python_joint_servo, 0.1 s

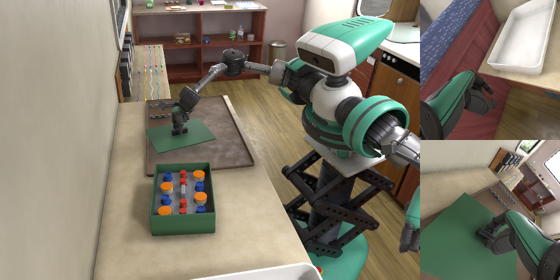R joints 115 42 -103 88 70 -108 127, 589 -291 79, 0 0 -100, 6 -100 0, 10, tips 15 33 124, 23 59 125, 6 59 125, -10 40 59, -21 40 53. L joints -30 57 90 126 68 -105 30, 308 548 205, 0 0 -100, -78 -63 0, 4, tips 15 -33 124, 16 -61 125, 6 -43 74, -10 -40 66, -21 -39 60. Torso joints 154. Base. Camera 870 850 779, -29 -79 -54, -94 34 0
right.servo_j([2.015, 0.732, -1.803, 1.528, 1.222, -1.892, 2.219])
right.gripper.move(0.010)
right.move_thumb(0.015, 0.033, 0.124)
right.move_index(0.023, 0.059, 0.125)
right.move_middle(0.006, 0.059, 0.125)
right.move_ring(-0.010, 0.040, 0.059)
right.move_little(-0.021, 0.040, 0.053)
left.servo_j([-0.530, 0.993, 1.570, 2.199, 1.183, -1.828, 0.521])
left.gripper.move(0.004)
left.move_thumb(0.015, -0.033, 0.124)
left.move_index(0.016, -0.061, 0.125)
left.move_middle(0.006, -0.043, 0.074)
left.move_ring(-0.010, -0.040, 0.066)
left.move_little(-0.021, -0.039, 0.060)
torso.move(0.154)
base.move(0.000, 0.000, 0.000)

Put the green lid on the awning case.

right.servo_j([2.094, 0.649, -1.826, 1.512, 1.254, -1.872, 2.118])
right.gripper.move(0.000)
right.move_thumb(0.017, 0.054, 0.117)
right.move_index(0.022, 0.048, 0.121)
right.move_middle(0.006, 0.051, 0.121)
right.move_ring(-0.010, 0.041, 0.057)
right.move_little(-0.021, 0.041, 0.051)
left.servo_j([-0.532, 0.992, 1.567, 2.199, 1.181, -1.826, 0.521])
